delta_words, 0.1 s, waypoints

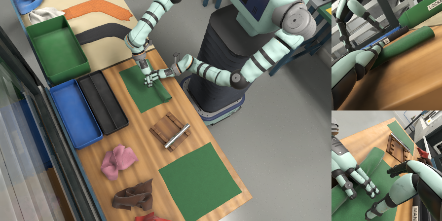R -6 1079 655, 0 100 0, 44 0 -90, 81, tips 13 -11 103, 18 89 104, 3 90 105. L 38 1170 699, -54 84 1, 70 44 55, 25, tips 48 -87 63, 22 -120 81, 3 -129 86. Base. Camera 1938, 8 91 40, 100 -8 0

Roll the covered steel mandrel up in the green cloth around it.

R down 1 tipaway 0 close 1t500500500i501501500m500500500 L down 5 tipright 1 open 1t498500500m500501498 B500500499
